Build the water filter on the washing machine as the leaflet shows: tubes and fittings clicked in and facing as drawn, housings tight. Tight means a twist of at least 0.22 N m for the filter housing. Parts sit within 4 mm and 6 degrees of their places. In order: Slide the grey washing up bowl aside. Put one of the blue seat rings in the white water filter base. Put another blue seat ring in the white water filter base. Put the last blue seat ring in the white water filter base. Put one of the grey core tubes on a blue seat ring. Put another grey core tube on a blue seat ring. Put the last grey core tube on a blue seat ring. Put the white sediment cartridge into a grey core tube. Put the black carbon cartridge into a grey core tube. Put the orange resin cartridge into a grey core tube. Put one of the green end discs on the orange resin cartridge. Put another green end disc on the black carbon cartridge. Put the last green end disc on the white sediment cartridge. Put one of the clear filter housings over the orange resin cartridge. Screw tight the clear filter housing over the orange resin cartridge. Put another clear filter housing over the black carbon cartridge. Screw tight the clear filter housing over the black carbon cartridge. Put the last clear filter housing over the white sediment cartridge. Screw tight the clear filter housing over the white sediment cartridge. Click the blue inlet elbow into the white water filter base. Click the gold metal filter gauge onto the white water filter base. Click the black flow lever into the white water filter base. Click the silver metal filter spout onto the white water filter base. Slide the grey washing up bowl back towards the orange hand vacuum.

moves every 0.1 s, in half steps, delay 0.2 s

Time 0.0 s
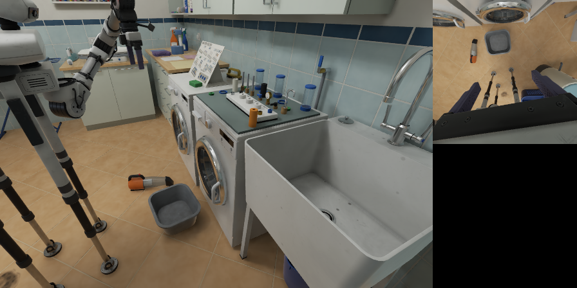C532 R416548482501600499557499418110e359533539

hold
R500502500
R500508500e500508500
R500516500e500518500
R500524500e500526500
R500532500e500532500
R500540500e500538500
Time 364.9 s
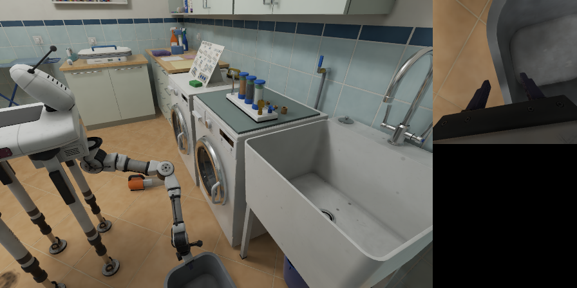C532 R460793405508600505549500413064e427687474

R500518500
hold
hold
R500500500
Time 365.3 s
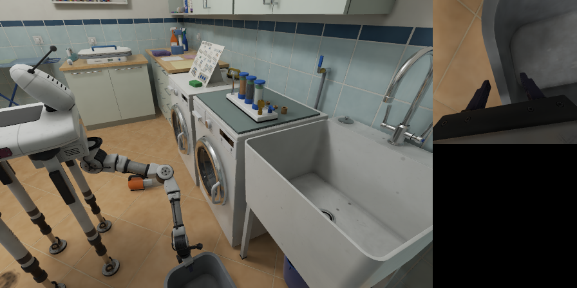C532 R460797405508600505549500413064e426690472

hold
R500500500500500500460
R500500500500500500460
R500500500500500500460
R500500500500500500460
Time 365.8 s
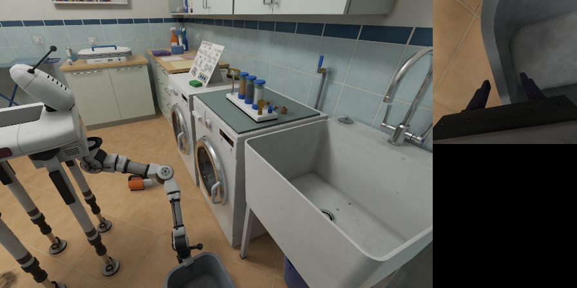C532 R460797405509600505549500413056e426690472

R500500500500500500460
R500500500500500500473
hold
hold
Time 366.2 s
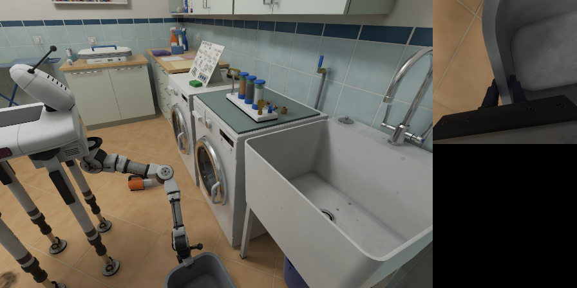C532 R460797405509600505549500413024e426690473

hold
hold
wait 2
R494500511
R491498520
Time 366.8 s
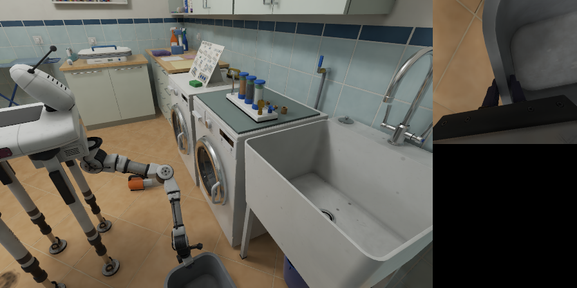C532 R460797405509599504549499413023e426690473

R486498533e501486528
R483498543502500501500e501482535
R479498555
R475498562
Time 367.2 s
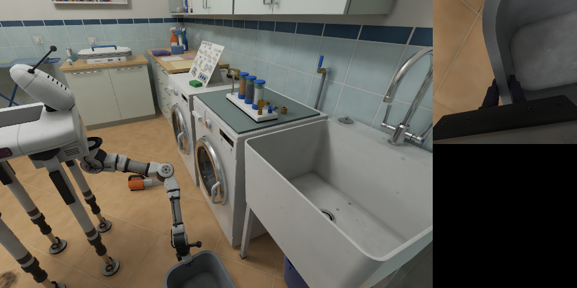C532 R458797410510599504549499413023e426688480

R469498572
R467498580e488480564
R464498585e485476565
R464498587e480478565
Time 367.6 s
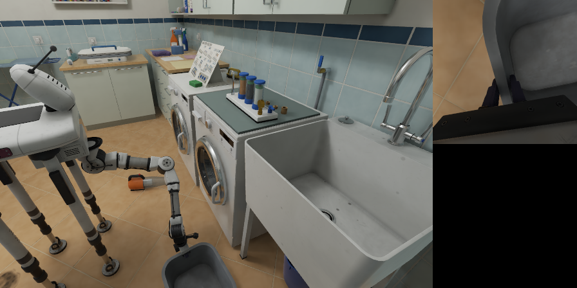C532 R452797424510599503549498413023e424685494

R464500587e474484568
R464498587e459502578
R464498587e453506577
R464498587
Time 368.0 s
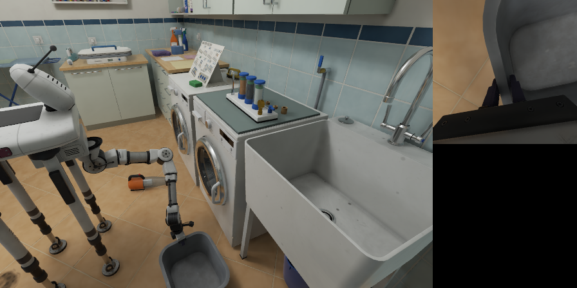C532 R444797443511599503548497413023e416682512

R464500590e445498570
R463500589e439500569
R462500586e435502565
R463500587e433498559
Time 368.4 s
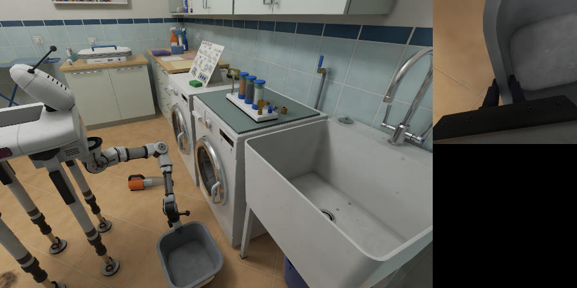C532 R436797462510599503548497412023e403682529

R465500588e425502557
R465500588507498504500e424500552
R464500587e419500547
R463500589e415500542
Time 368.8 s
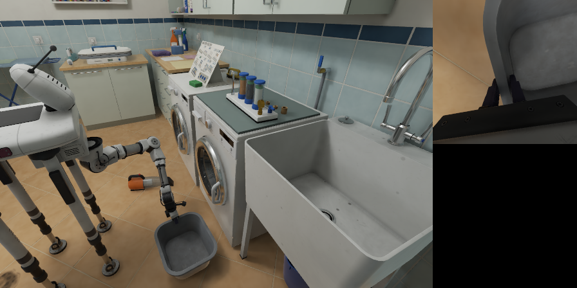C532 R429796481510599503548497412023e385682543

R464502590507496504500e405506539
R464500590e415498531
R465500588e415494526
R465500588509498505500e412502520
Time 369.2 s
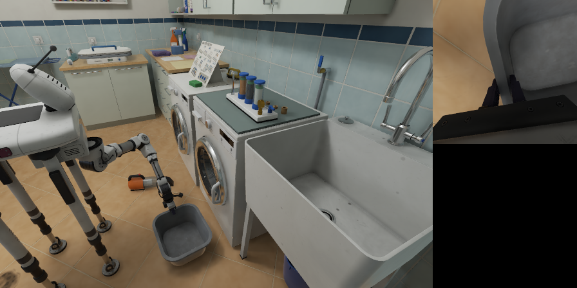C532 R421797500510599503549498413023e364682552

R464502585e417502514
R465502588e424498509
R467502585e431496505
R469502577e438502500
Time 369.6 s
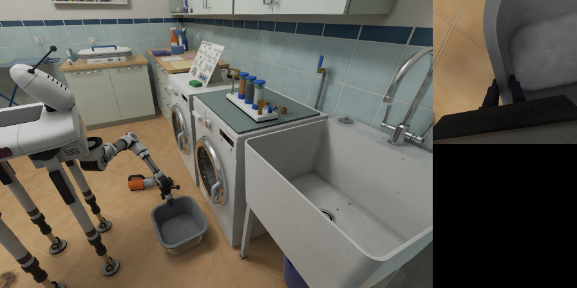C532 R413797519509599504548499412023e345682555

R474500568509496505500e446504498
R475502562e462496499
R476502555
R480502548e473496499
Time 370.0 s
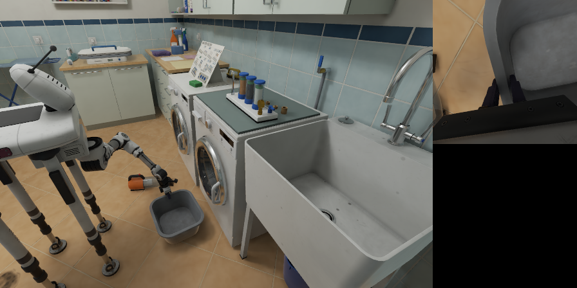C532 R407797534509599504549499413023e332683554

R484502541e469510494
R486502533e475508495
R490502526e491498500
R492502518
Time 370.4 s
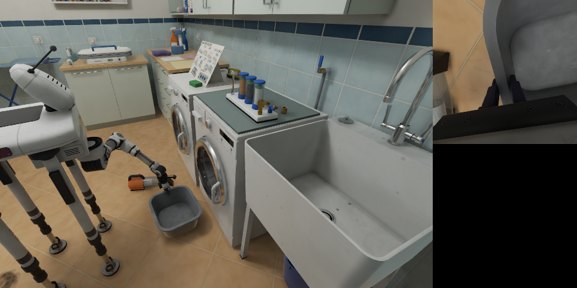C532 R403797544509599505549499413023e326683553

hold
R496500507
hold
hold
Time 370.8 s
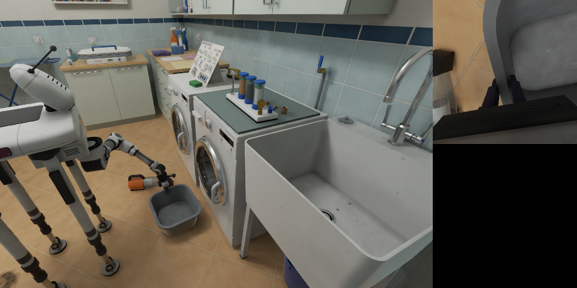C532 R402797547509599505550500413023e326683553

hold
R499500502500502500540
R499500502500502500540
R499500502501500503540
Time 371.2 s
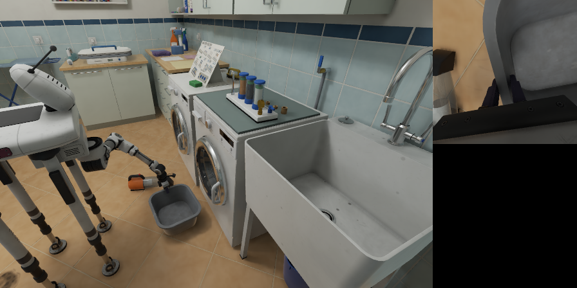C532 R402797547510599504549499413023e325683553

R500500500503500504540
R500500500504502502540
R501500498502502501540
R500500500502500501529
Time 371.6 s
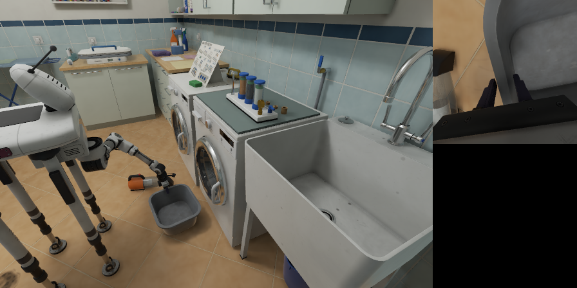C532 R401797547509599504549499413051e325683553

hold
hold
hold
hold
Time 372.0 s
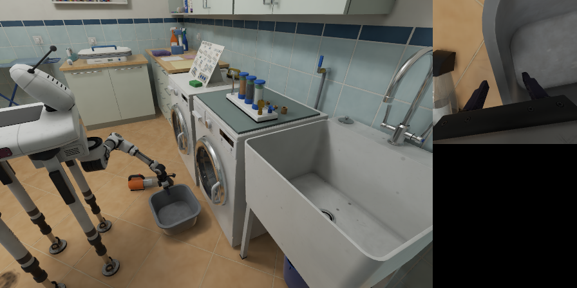C532 R401797547509599505549500413080e326683553

hold
R500498500
R500482500
R500460500
R500436500
R501418498e484440507
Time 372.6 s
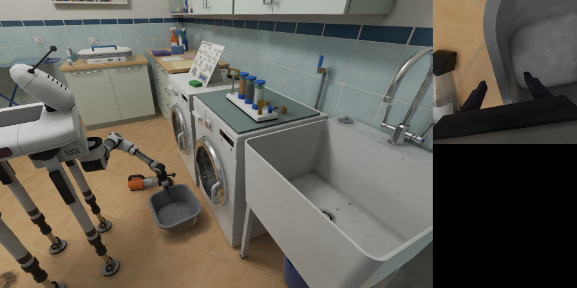C532 R401793547509599505549500413080e324680554

R498404495499500502500e487430507
R500396488e486424504
R498394478e484426500
R498394470498500504500
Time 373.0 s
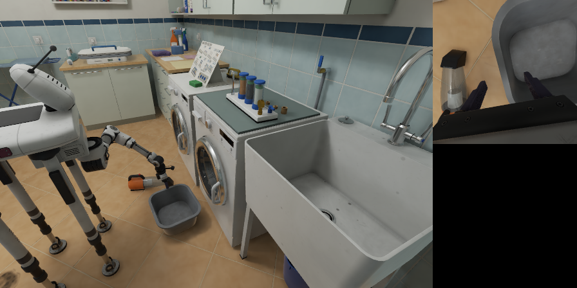C532 R401773546509599505549500413080e321665555

R499398461
R498402453496500503500e493436492
R498404446495500504500e500432491
R496406441497500505500e503438490
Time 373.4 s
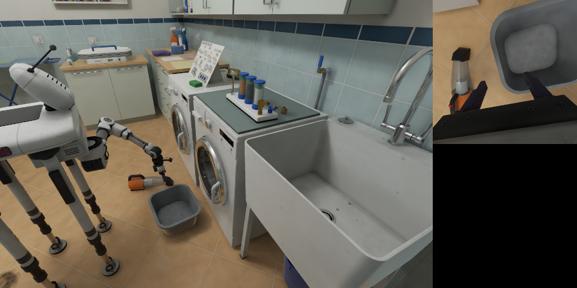C532 R401750538507600504549500413080e318650554

R496410436497500505500e506444489
R498416433497500505500e510448490
R500424434495500504500e515454490
R498432437495500504500e509478496
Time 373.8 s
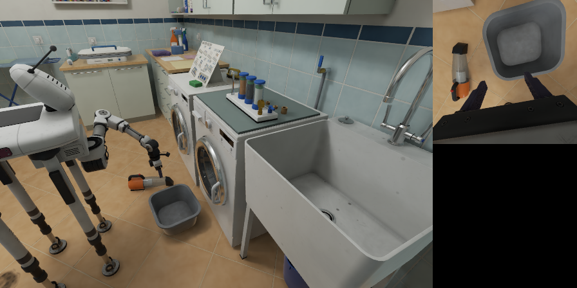C532 R400730524504600502549500413080e319637551

R498446446497500505500e509506505
R499458456e508510507
R499470468496500503500e511498501
R499478477
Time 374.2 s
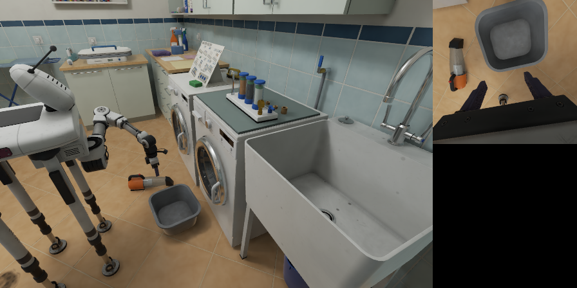C532 R400717512501600501549500413080e321635551

hold
R500498496
hold
hold
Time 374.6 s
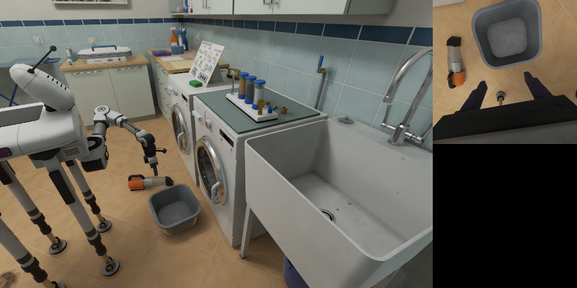C532 R400715509500600499549500413080e322634551

hold
hold
hold
hold
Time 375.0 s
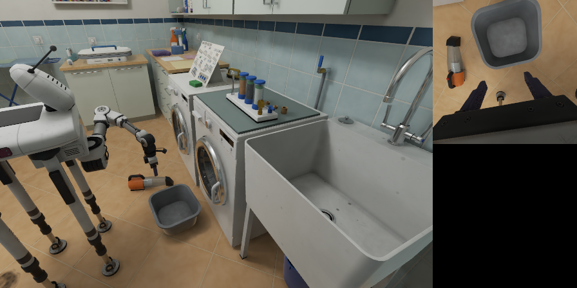C532 R400715509500600499549499413080e322634551

hold
hold
hold
hold
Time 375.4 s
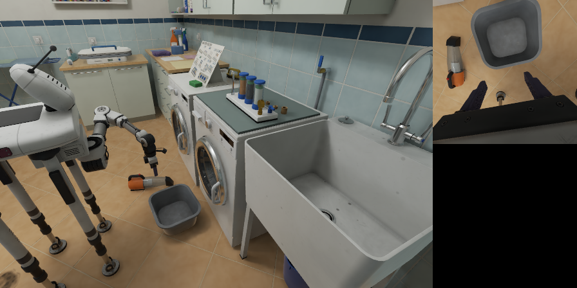C532 R400715509500600499549499413080e322634551

done
